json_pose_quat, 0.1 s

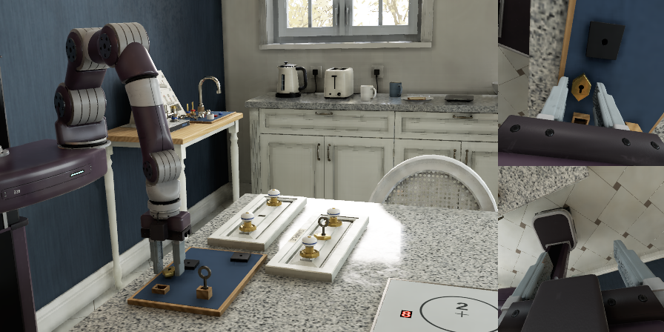R 288 -320 285, 0 0 -100, 0 -100 0, 94. L 408 60 35, -1 1 -100, 97 23 0, 38. Base. Camera 1188 -900 551, -50 84 -24, 86 50 -3
{"right": {"position": [0.288, -0.320, 0.285], "rotation": [0.000, -1.000, 0.000, 0.000], "gripper": 0.094}, "left": {"position": [0.408, 0.060, 0.035], "rotation": [0.004, -0.621, -0.784, -0.001], "gripper": 0.038}, "base": [0.000, 0.000, 0.000]}

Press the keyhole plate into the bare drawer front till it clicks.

{"right": {"rotation": [0.000, -1.000, 0.000, 0.001]}, "left": {"gripper": 0.000}}
